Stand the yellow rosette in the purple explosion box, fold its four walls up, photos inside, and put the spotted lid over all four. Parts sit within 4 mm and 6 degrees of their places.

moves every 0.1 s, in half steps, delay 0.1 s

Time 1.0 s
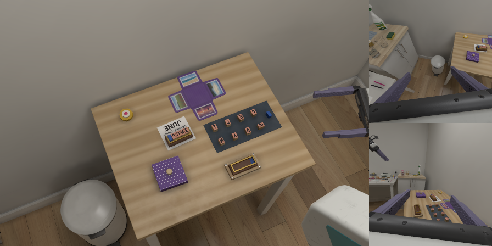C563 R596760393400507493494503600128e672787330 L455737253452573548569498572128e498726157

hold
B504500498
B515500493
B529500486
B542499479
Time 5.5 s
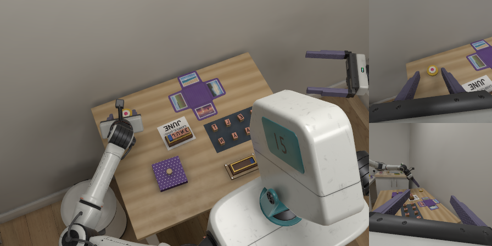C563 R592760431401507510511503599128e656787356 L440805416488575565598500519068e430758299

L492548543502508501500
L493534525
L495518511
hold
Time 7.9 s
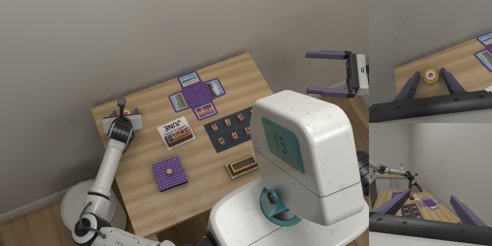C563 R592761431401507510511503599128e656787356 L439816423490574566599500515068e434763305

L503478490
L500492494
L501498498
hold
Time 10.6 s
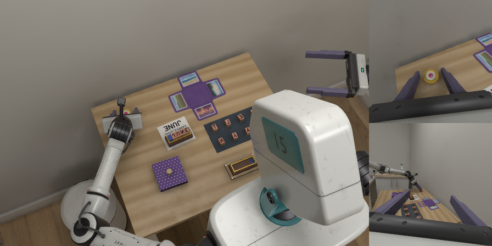C563 R592760431401507510511503599128e656787356 L439817423490574566599500515068e435763304

hold
hold
R484512514495508495486 L498506499498500499477
R467522528491518487466 L498500499
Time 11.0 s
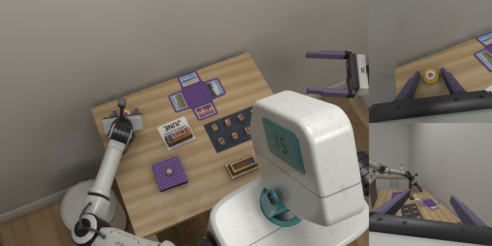C563 R591761431401507511511503599128e656787356 L439817423490574567599500515068e435763304

R459530536488524482500 L500498500
R456534540485526479460
R453534541485528479478 L500498500
R453536541485528479477
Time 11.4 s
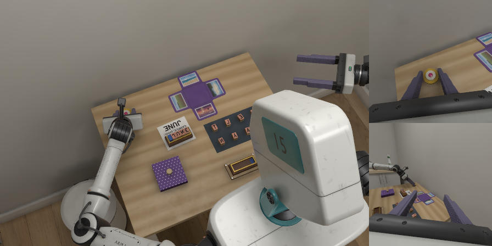C563 R582767439406523527530510595074e658785356 L439817423490574566599500515047e434763305

R454536539486528477500
R454536537486530477483 L502496501500500500497
R453538535487530480500e511466543 L510480503500502500500
R453542535487528480486e500468554 L521460506
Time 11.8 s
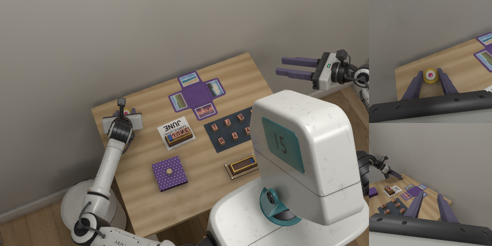C563 R571776448419541542551513585038e662778362 L440816423490574566599500515047e434762305

R451542534485528479500e488472567 L540442513500504500500
R450544530485528479488e467486572 L561438521500506500500
R451548528485530479500e443508571 L579454528498508499500
R449550527485530479495e419524569 L593474532498508499500
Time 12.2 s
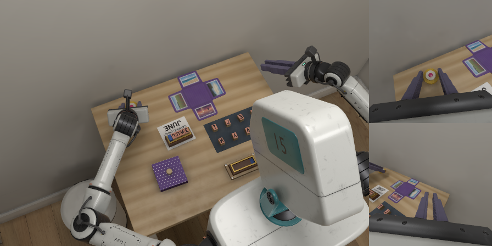C563 R560785454437558552569512571011e655775377 L450804427493574567599500511047e436759311

R445552524485528479500e401532564 L599490534500508500500
R443554519485528479495 L599496534500508500500
R440558514487528478500 L599500534500508500500
R440558512487526480500 L599500534502508501500
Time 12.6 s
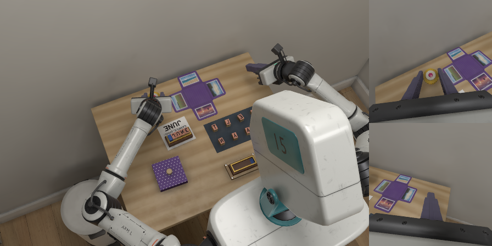C563 R548797459459572556584507553000e632781390 L471802435497575566600500505047e444760323

R450548507490520485500 L599502532502508501500
R466532503493514490500e441498517 L599506532500510500500
R484516500497508495500e474494511 L593520530501508498500
R494506500 L584532527501506498500
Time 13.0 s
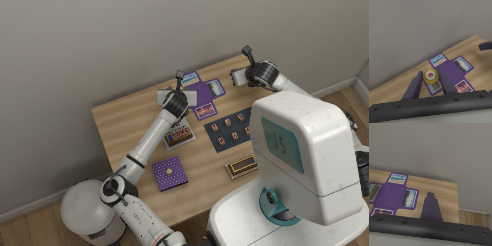C563 R538806460475580555591500541000e617782394 L493803442501574567600500499047e456762334

R500502500500500500500 L561534519500506500500
L538526513
L517516505
hold
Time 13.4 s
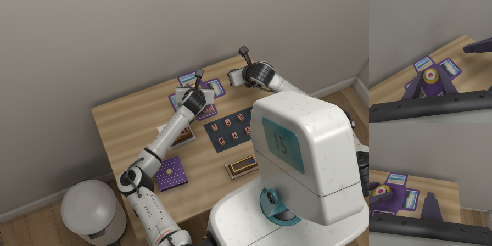C563 R538806460476580555592500540000e617782394 L505810446503574567600500496047e463764338

hold
L498516499
L498534501500498500500
L499534502
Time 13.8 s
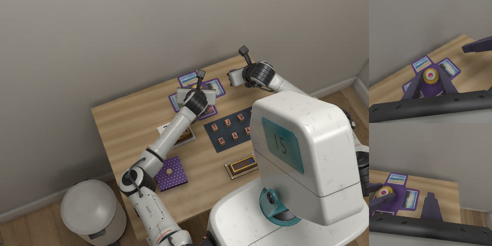C563 R538806460476580555592500540000e618782394 L504812446503574567600500496047e463766337

L500522500
L500510500
L500504500500500500515
hold
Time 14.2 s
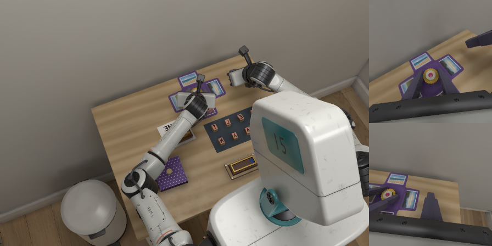C563 R538806460476580555592500540000e618782394 L504817446502574567600500497047e464767337

hold
hold
hold
hold
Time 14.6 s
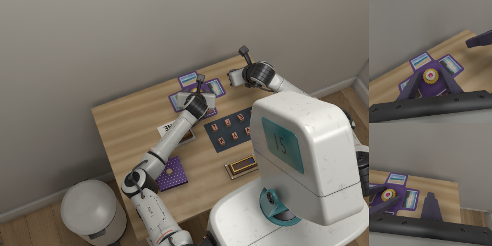C563 R538806460476580555592500540000e618782394 L505817446502574567600500497062e464767337

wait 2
L499480498500496500500
L492460492498492499484
L469456483496482499500
R498502499 L443464474494472498464
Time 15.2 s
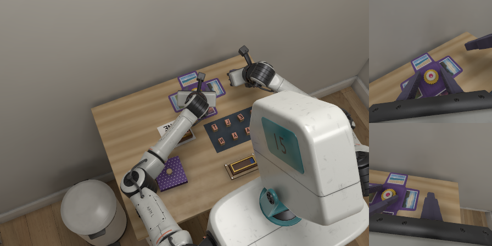C563 R538806460476580555592500540000e618782394 L503811445500575566600500501062e462765337

R490506493e499492504 L428480467494468498500
R478514488e498488508 L420492465494468500461
R478522490e496494505 L417500464492468500500
R486530492e499500502 L420506467492468498493
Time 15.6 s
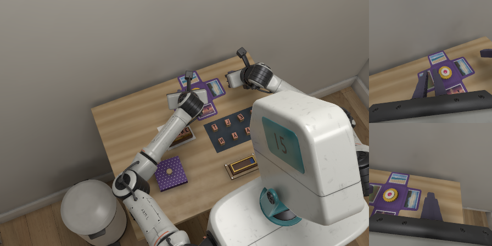C563 R535809459476580555592500540000e617781395 L487807437485578561597500525007e456764333

R490532493e502504499 L442522476496474499500
R495530496 L465540484498484501500
R497524497 L482542491
R499518498 L494532498
